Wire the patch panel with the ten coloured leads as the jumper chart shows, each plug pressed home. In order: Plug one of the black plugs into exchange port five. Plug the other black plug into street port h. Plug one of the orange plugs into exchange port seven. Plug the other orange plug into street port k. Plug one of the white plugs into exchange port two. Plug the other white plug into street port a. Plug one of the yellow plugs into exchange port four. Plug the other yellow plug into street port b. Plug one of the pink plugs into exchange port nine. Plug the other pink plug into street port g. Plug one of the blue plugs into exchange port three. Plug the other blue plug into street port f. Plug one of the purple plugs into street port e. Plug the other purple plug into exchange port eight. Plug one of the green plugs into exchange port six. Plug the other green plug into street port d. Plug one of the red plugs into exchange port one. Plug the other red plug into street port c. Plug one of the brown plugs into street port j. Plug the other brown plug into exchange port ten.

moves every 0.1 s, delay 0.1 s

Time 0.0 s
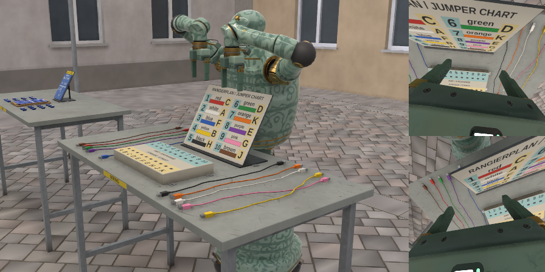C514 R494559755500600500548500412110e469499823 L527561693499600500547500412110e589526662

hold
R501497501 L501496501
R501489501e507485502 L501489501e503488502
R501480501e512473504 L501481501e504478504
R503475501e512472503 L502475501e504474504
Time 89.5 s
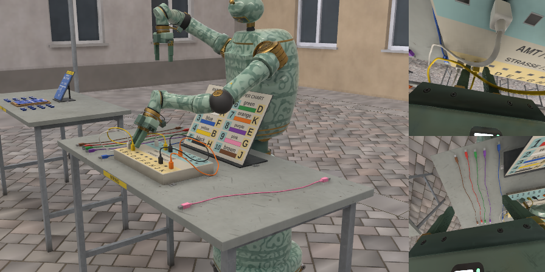C514 R450542793500600500561500421110e471495861 L427618693452581465560501420027e516571675

L520456509502500498500
L528448505504500494500e502482483
L534453496506500489500
L542466486508500487500
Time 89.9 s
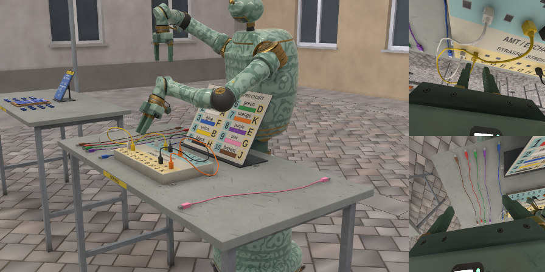C514 R450542793500600500561500421110e471495861 L436600695457585470560501420027e518565668

L550481479508500487500
L556493476508500487500
L558498475508500487500
L558501475508500487500
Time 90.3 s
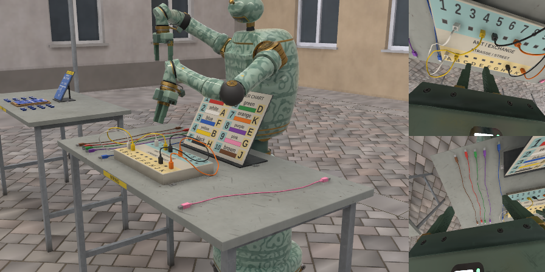C514 R450542793500600500561500421110e471495861 L462593685476595482560500420027e532559653

L559502475508500487500
L559501475508500487500
L559500475509500487500
L559500476509500487500
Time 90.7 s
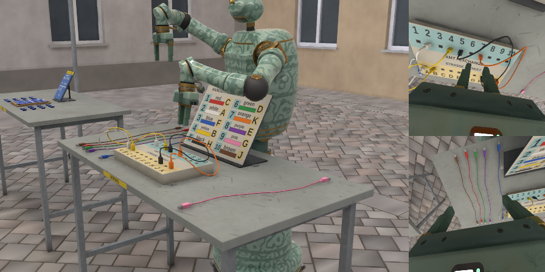C514 R450542793500600500561500421110e471495861 L484594675491599493559499420027e554551642

L559500476508501487500
L559500475508501487500
L559500475508500487500
L559499475508500487500
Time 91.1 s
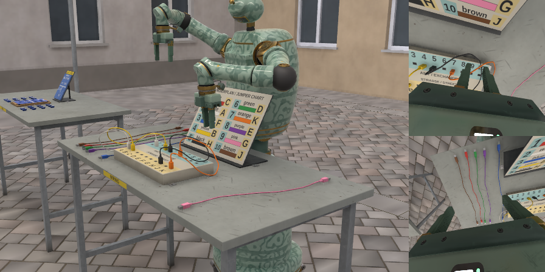C514 R450542793500600500561500421110e471495861 L510594665509599506558499419027e577539639

L559499475508500488500
L559499475508500488500
L560500475508500487500
L559503476508501487500
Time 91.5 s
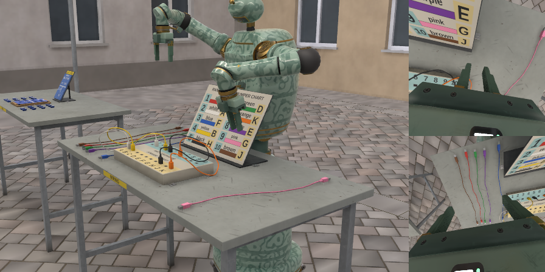C514 R450542793500600500561500421110e471495861 L536594654526595517558499419027e593525642

L559506475508501488500
L557510476508500488500
L557513477508500487500
L556515478508501488500
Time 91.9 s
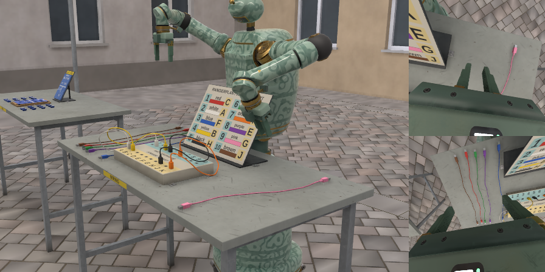C514 R450542793500600500561500421110e471495861 L564599642545584530557499418027e600518646

L556516477508501488500
L557516477508500488500
L556517478508500488500e496513496
L553521479508501487500
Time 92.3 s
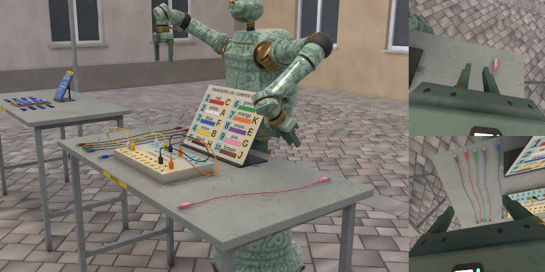C514 R450542793500600500561500421110e471495861 L585605634556573540557500418027e599520645

L549527480508501487500
L534538486507501489500
L518545493505501492500
L508532498
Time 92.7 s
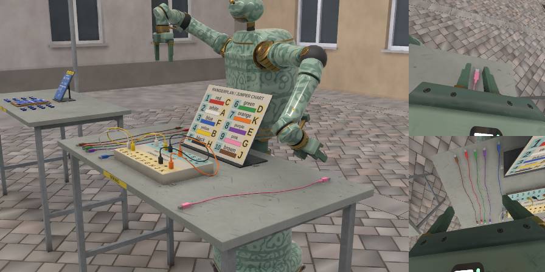C514 R450542793500600500561500421110e471495861 L603622627568556548557501418027e590537641

L503513500500501498500
hold
hold
hold
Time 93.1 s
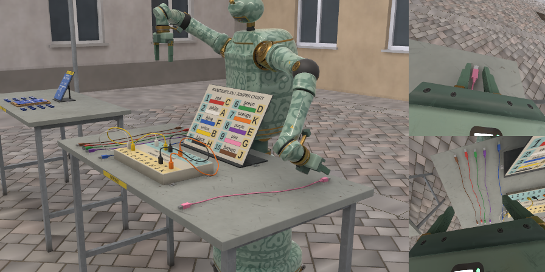C514 R450542793500600500561500421110e471495861 L604626627569554548557500418027e588540641

hold
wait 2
L500500501
hold
hold
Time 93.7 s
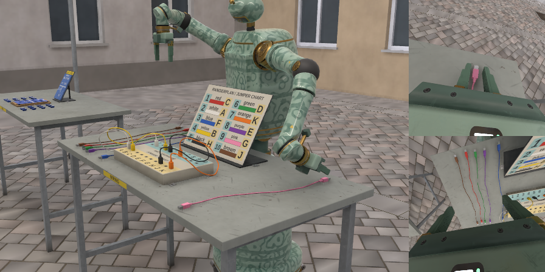C514 R450542793500600500561500421110e471495861 L604626627569554547557500417027e588540641

L500508500
L500516499
L500517500
L501512500
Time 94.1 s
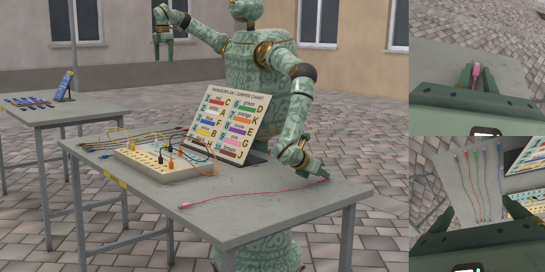C514 R450543793500600500561500421110e471495861 L604631627569554548557500418027e586545641

L500507500
L500503500500500501473
hold
hold
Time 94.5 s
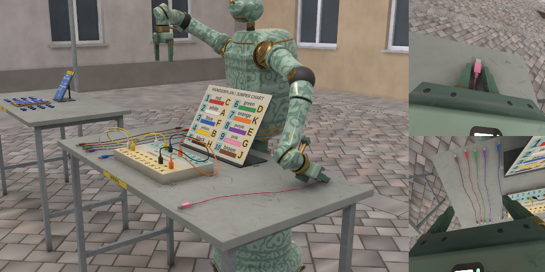C514 R450543793500600500561500421110e471495861 L603633627569555548557501418014e585546641

hold
L499496501499500500500
L494477503498500502500
L487456505496500506500
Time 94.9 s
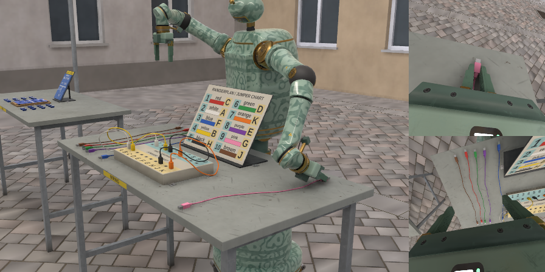C514 R450543792500600500561500421110e471495861 L602629627568556547556500417014e587541641

L482447507493499511500
L478449508491499514500
L469456512490499516500e532455518
L460464516489499516500e528466519
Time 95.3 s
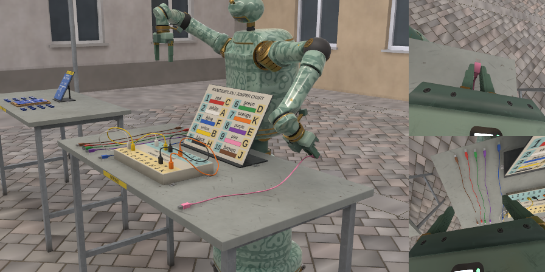C514 R450543793500600500561500421110e471495861 L590606632553577535557499418014e601518646

L453474519489499516500e519480514
L447482521490500516500
L445487521490500516500
L445488521490499515500
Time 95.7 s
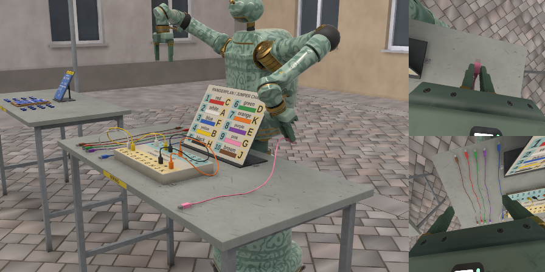C514 R450543793500600500561500421110e471495861 L567598640534592521557498418014e607511651

L443488521490499516500
L442489521490500516500e496511495
L441490519490500516500
L440492517490500516500
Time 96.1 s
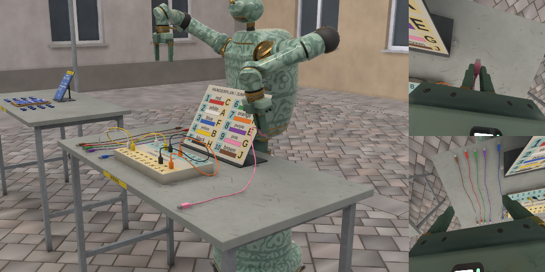C514 R450542793500600500561500421110e471495861 L541593648512599506558498418014e605515649

L439493516490500516500
L439494514490500516500
L439494514490500516500
L439494514490500517500
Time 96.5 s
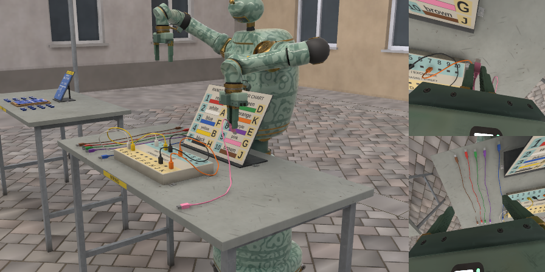C514 R450542793500600500561500421110e471495861 L518590654492599492558498419014e593525642

L439498513489500518500
L441505511488500518500
L450521507487499519500
L463537503488500519500
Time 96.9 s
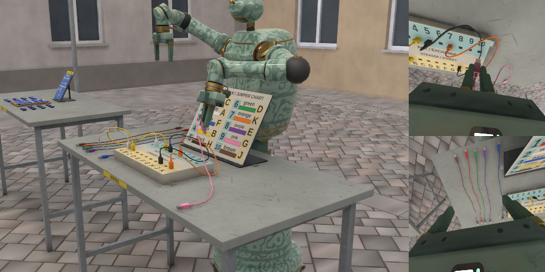C514 R450543793500600500561500421110e471495861 L494594657468591475559499420014e577542639

L477548500492501514500e490523503
L489549498496501507500
L496531498
L499512500
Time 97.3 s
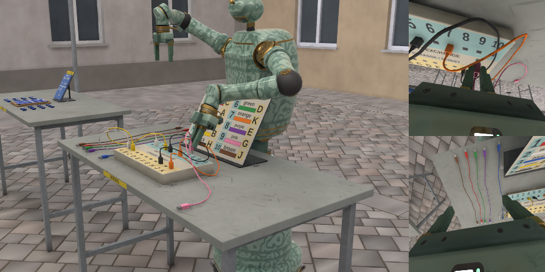C514 R450543793500600500561500421110e471495861 L487612656456584468559500419014e573550641

L500503500
hold
hold
hold
L500503501500500501500
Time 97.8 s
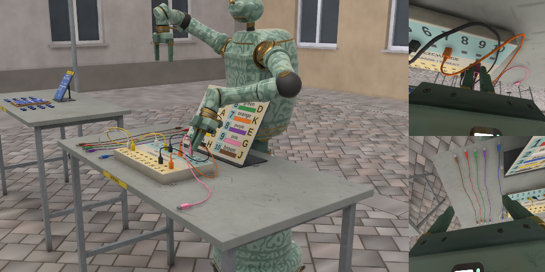C514 R450542793500600500561500421110e471495861 L487613656456584468559500419014e573551641

L501507501501500502500
L501507500
L501505500
L500507501
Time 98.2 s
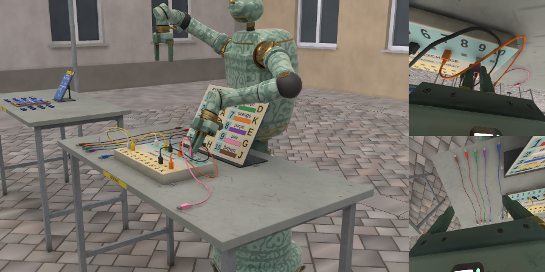C514 R450542793500600500561500421110e471495861 L487616657455583469559502419014e574551641

L500509500
L501507500
hold
hold
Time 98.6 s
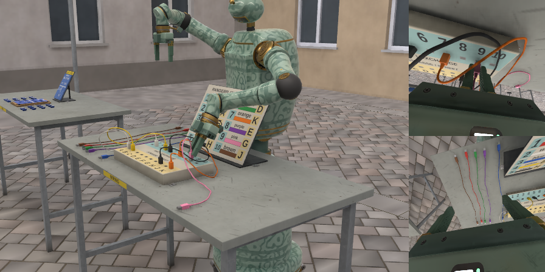C514 R450542793500600500561500421110e471495861 L487618656454583468559502419014e574552641

hold
L499510500
L497516499
L498515499
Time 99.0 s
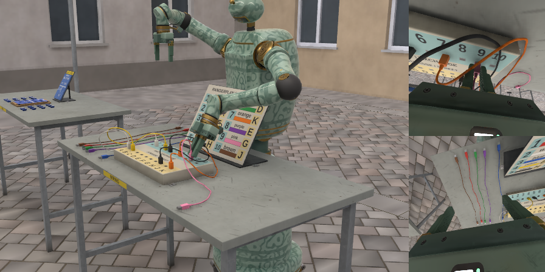C514 R450542793500600500561500421110e471495861 L486620656454583468559502419014e573554641

L498512499
hold
hold
L500505501
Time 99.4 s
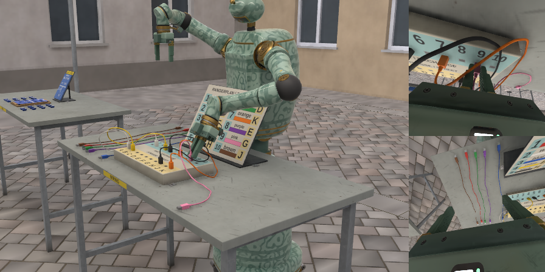C514 R450542793500600500561500421110e471496861 L486620656453582468559502419014e573554642

L501500502502500498513
L502499502
hold
L501498501
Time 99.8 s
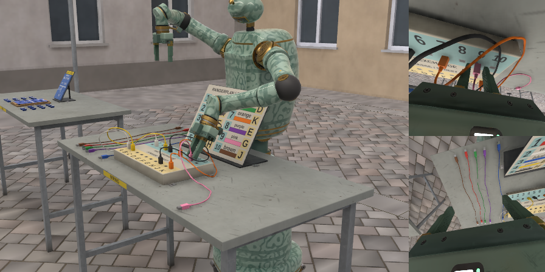C514 R450542793500600500561500421110e471496861 L487620657455584469559502419027e573553641

L501495501
L507475504499502500500
L514455506496505499500
L513451500490513496500
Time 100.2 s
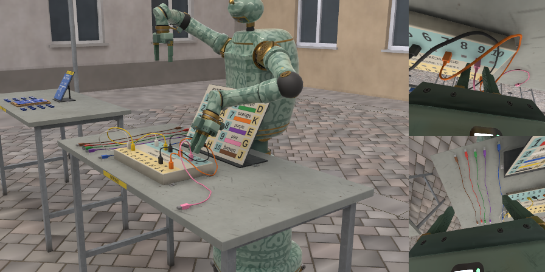C514 R450542793500600500561500421110e471495861 L491606658454583468554497416027e576547640

L507459492484521492500
L501467481481525490500
L498475472481525490500
L497484465481525490500
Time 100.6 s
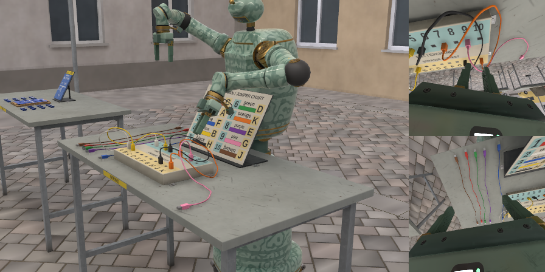C514 R450543793500600500561500421110e471495861 L491594651453580463522470407027e581538639

L497491460480524490500
L496496456480524489500
L496499455480524488503
L496500455480524488500
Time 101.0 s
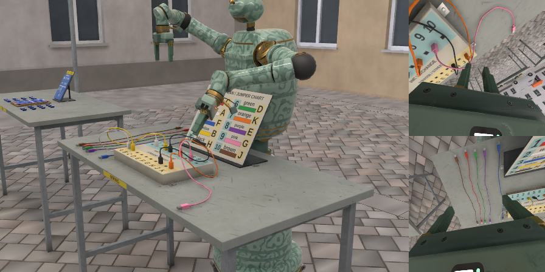C514 R450542793500600500561500421110e471495861 L490592632452576457482443420028e585534640

L496500455479524488500
L496500456479523488500
L497502456479523487500
L497505457479522486500
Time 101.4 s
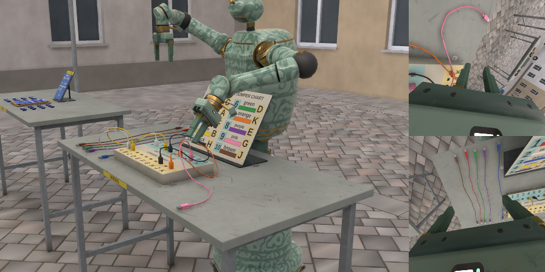C514 R450542793500600500561500421110e471495861 L488592609449570450443429459030e586534640

L496507458479521486500
L496511459479521486500
L497515460479521485503
L497518461479520484500
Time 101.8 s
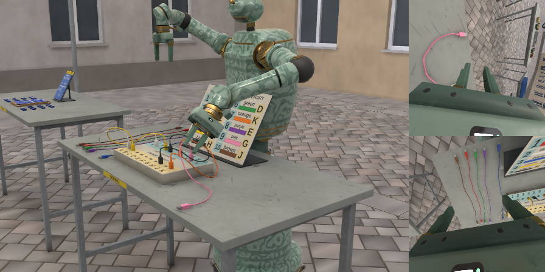C514 R450542793500600500561500421110e471495861 L486597593448566445423436497033e582539640

L497522462478520484500
L497524463478520484500
L497525465478520483500
L497527470478519483500
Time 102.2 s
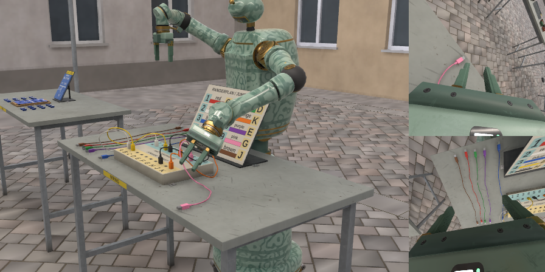C514 R450542793500600500561500421110e471495861 L485607576447560440415464539033e574547640

L497530476478518483500
L498539485481515485500
L499544492486511489500
L500530498492506494500
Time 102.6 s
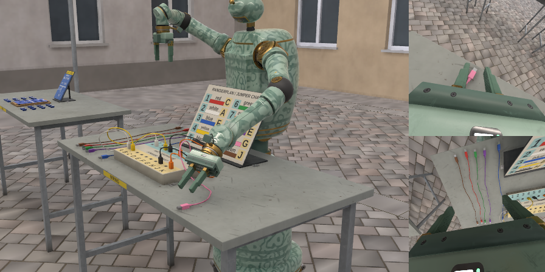C514 R450543793500600500561500421110e471495861 L484625568446555436423498564033e564559643

L500512501497502497500
hold
hold
hold
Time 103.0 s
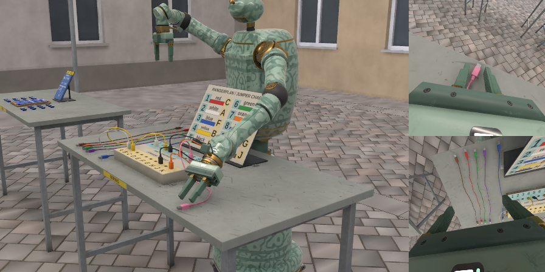C514 R450542793500600500561500421110e471495861 L484626568446555436424500565033e563561644

hold
L501503501
L501507501
L500510501
L500510501
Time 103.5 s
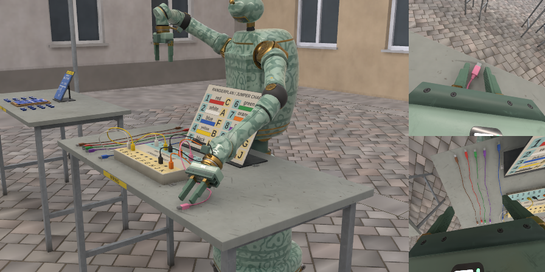C514 R450542793500600500561500421110e471495861 L484628568446555436424500565033e561563645

L501506500
L500503500500501500467
hold
hold
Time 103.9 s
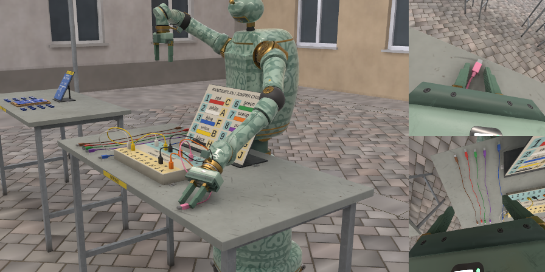C514 R450542793500600500561500421110e471495861 L484631568446555436424500565014e560565646

hold
L500496502501499501500
L497479510506498505500
L494462518512496509500
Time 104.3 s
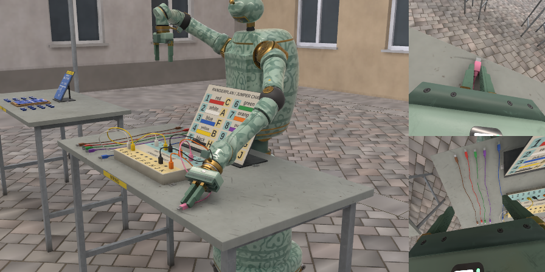C514 R450543793500600500561500421110e471496861 L484629569445555437423498564014e563562644

L495462521518494513500
L495467521524492516500
L493470520526491516500
L493471522527490516500
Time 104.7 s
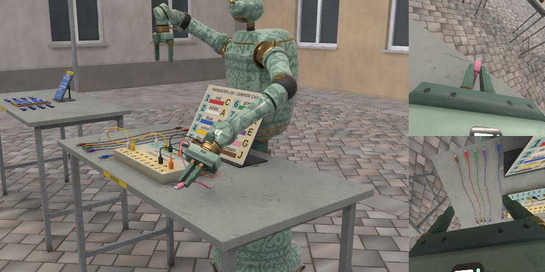C514 R450543793500600500561500421110e471495861 L481612578438560450422459547014e572549640

L492472524527489515500
L491474527527488514500
L490477530527487512500
L489479533528486511500
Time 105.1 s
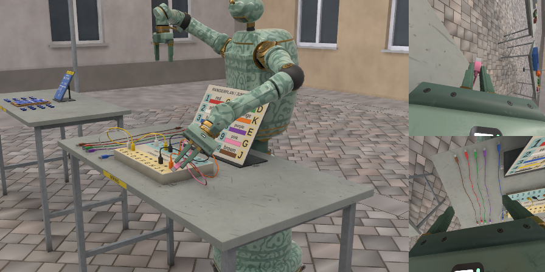C514 R450542793500600500561500421110e471495861 L477602588433564462428433515014e576542639

L488481534527485510500
L487482537527484510500
L487484538527483508500
L487486540527482507500
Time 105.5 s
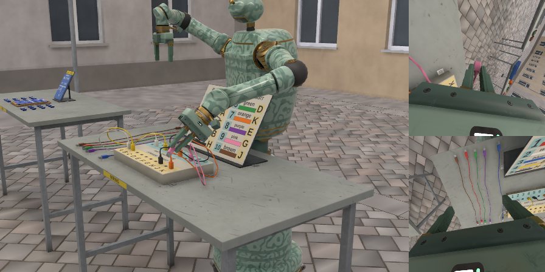C514 R450543793500600500561500421110e471495861 L472594604430566473441425469014e578540639

L487488541526481506500
L487490542525481505500
L487493542524480503500e488500499
L487495543524478502500e485504500
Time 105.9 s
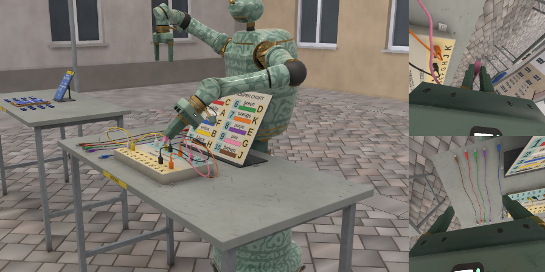C514 R450543793500600500561500421110e471496861 L466589622431570480462441429014e575540639

L487495545523476502500e481509501
L489498544521475501500e479509501
L488498543520474500500
L488500541518473500500
